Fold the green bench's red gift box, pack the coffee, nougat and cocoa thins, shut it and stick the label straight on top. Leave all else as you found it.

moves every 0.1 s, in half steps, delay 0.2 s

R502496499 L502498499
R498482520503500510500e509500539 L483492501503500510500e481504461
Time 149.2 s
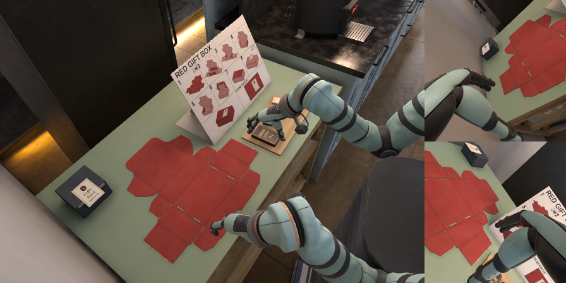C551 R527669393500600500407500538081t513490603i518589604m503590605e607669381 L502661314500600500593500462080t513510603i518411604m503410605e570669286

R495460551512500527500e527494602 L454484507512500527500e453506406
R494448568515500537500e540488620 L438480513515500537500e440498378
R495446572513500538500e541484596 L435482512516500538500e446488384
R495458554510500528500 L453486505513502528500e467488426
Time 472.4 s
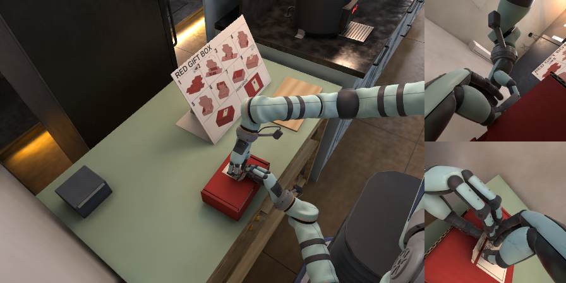C551 R507695379500600500437500423016t513526604i518555605m504554604e589663413 L513691375420518557517598493011t513471603i518447605m504447605e560700275

L506506495t500513501
L512506490t500514501
Ri500502501 L517504489t500514501
L520504486t500514501
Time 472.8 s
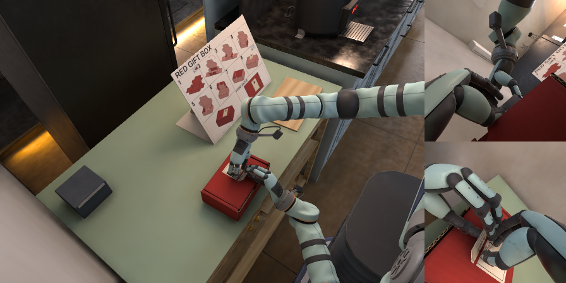C551 R507695379500600500437500423018t513524604i518555605m504554604e589663413 L514691375420518557518598493013t513472603i518447605m504446605e560700274

L528500474
L532494460
L520478437t498508500
Ri500501500 L503464422t496505500
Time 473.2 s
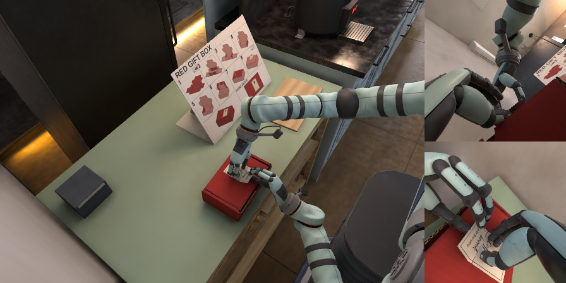C551 R507695379500600499437500422018t514523604i518555605m504553604e589663414 L517690371420518557517598493020t515480605i518447605m504446605e562700271

L498472447t498497500
Lt499491500
L500496500t500490500
hold
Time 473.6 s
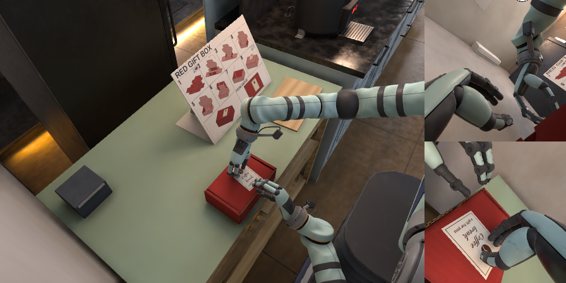C551 R507695379500600500437500423019t513523604i518555605m504554605e589663413 L518686359420517558517598493026t512485605i518447605m504446605e563698258

hold
hold
hold
L500500500
hold
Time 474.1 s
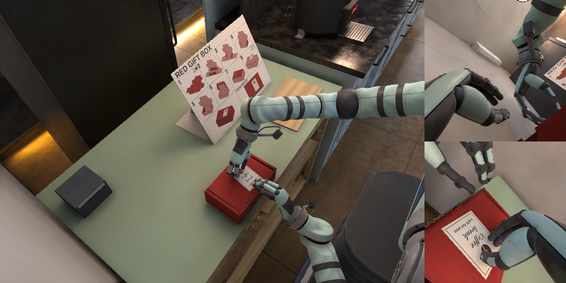C551 R507695379500600500437500423019t513523604i518555605m504554605e589663413 L518685359420517557516599494016t512475605i518447605m504446605e563698258

hold
L501498502
hold
R506500498500504500500 L489486483
R512496493500508500500 L465466454
R517490489500510500500 L449452436
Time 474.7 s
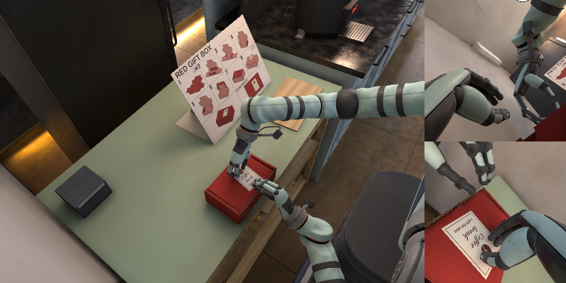C551 R507695379500600500437500423019t513523604i518555605m504554605e589663413 L518686359420517557516599494016t512475605i518447605m504446605e563698259

R519486489500512500500t499499500i500501500m500502500 L447446430
R532486479500510500500t499499501m500501500 L460456445
R547490463 L482478476
R544498466
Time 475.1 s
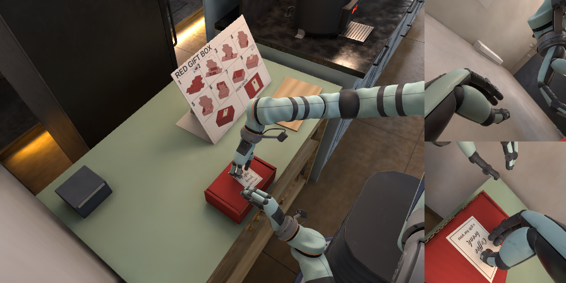C551 R509694378500600500432500427020t513523604i518556605m504556605e592665415 L509678349420517558516598494016t512475605i518447605m504446605e559692247

R524506482
R507512496
R501516502
R503512500
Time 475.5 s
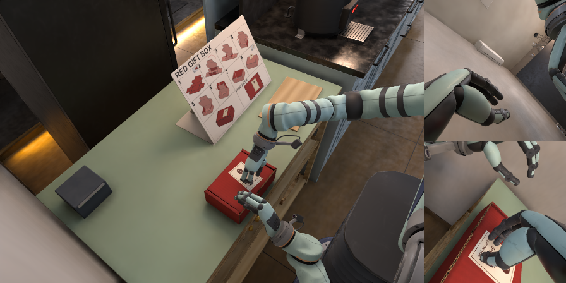C551 R517693371500600500430500429022t512522605i518557605m504557605e596669417 L505674344420517557516599494016t512475605i518447605m504446605e558691244

hold
hold
Rt501499500
hold
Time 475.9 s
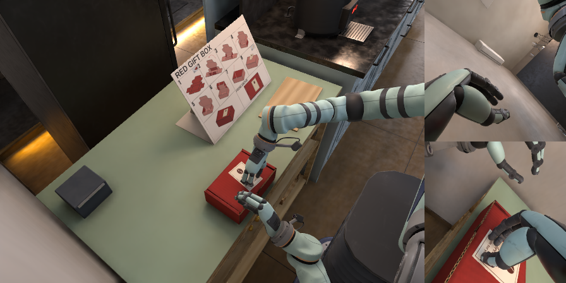C551 R517695371500600500430500429022t511522605i518557605m503556605e597670416 L506674344420517557516599494016t512475605i518447605m504446605e558691244

Rt502499499
R501504502t502500500
R501488502t502493500i500506500m500507501 Lt500505499i500494500m499495500
R501462502t502489500i500511500m500513501 Lt500510499i500489500m499489500
R513448515t500491500i500509500m500510500 Lt500511500i500489500m500489500
R534456542500502500500t499496500i500504500m500504499
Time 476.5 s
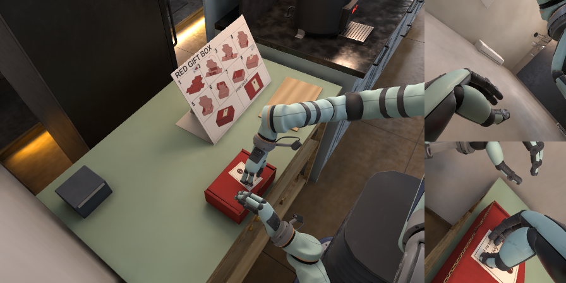C551 R517694371500600500430500429028t513519604i518559605m504560605e596669417 L505675344420517557516599494020t512477605i518444605m504444605e558691244

R549470566500504500500e545498545
R559482581499506498500m500499500 Lm500499500
R564488587499506498500
R566488589500506500500
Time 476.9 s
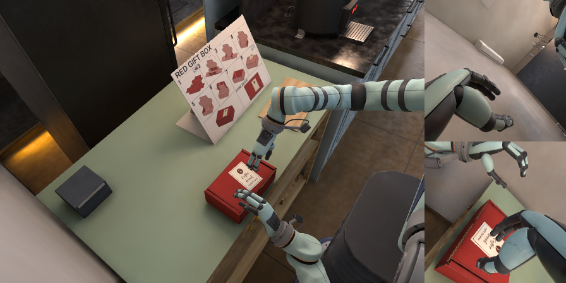C551 R524686382500600500428500431041t513513604i518566605m504566605e601666424 L505674344420517557516599494039t512486605i518435605m504435605e558691244

R566488589500506497500e574494545
R566488589500506497500
R550490567
R524494532
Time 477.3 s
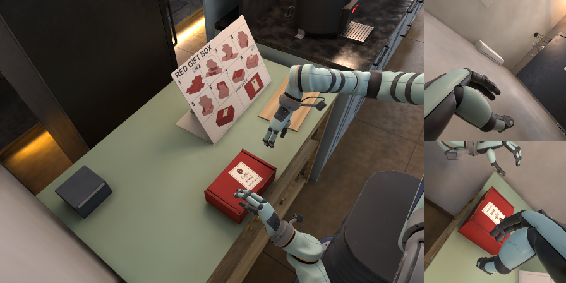C551 R538683401500600500425500434040t513513604i518566605m504566605e618666436 L505674344420517557516599494039t512487605i518435605m504435605e558691244

R506498508
hold
hold
hold
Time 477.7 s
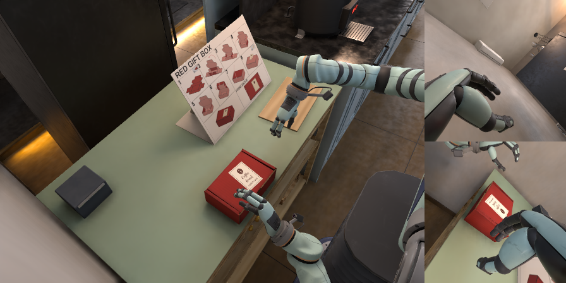C551 R543683408500600500424500435040t513513604i518566605m504566605e626664440 L506674344420517557516599494039t512487605i518435605m504435605e558691244

R477498472500518500500t500497500i500503500m500503500
R450498446500534500500t500493500i500507500m500507500
R439498436500540500500e441514466
R439500436501544502500e438516460
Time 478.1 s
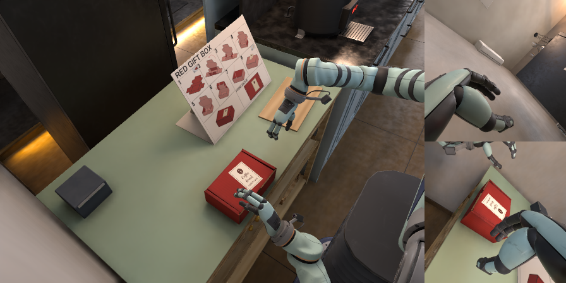C551 R539683404501600500419501442043t513512604i518567605m504567605e623664439 L506674344420517557516599494039t512487605i518435605m504435605e558691244

R442502436501548502500e439512457
R445504439500550503500
R447506442500552503500
R452510449501552502500
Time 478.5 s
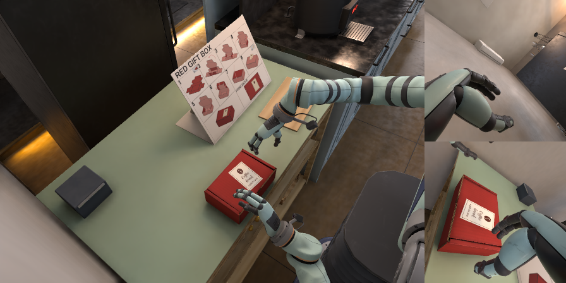C551 R528684392502600500405501468054t513506604i518572605m504573605e610666431 L505675344420517557516599494039t512487605i518435605m504435605e558691244

R459512456501552502500
R465514461501554502500
R473516470501554502500e459496454
R479518478501550502500e467490463
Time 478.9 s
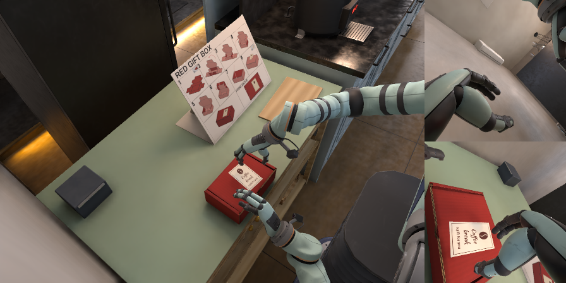C551 R517686381501600499400501507054t513506604i518572605m504573605e597667419 L505674344420517557516599494039t512487605i518435605m504435605e558691244

R487522487501536502500e480500470
R495522494501520502500
R502520499501510502500
R504516499
